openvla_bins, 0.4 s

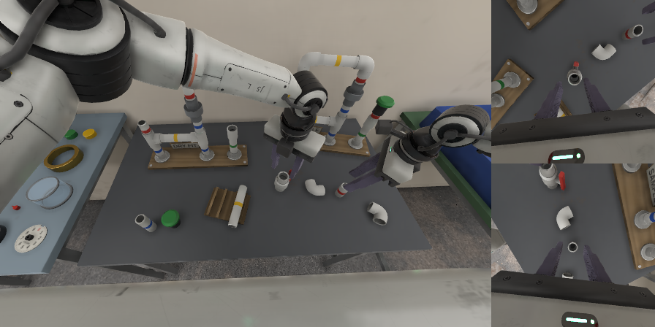R 319 50 547, -21 45 87, 55 -68 49, 48. L 114 15 542, 4 53 85, 80 49 -34, 49. Base. Head -2 54. Camera 569, 0 -58 -81

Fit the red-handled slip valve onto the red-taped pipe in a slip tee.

132 133 131 128 127 129 97 132 132 133 127 126 127 98 128 128 128 128 128
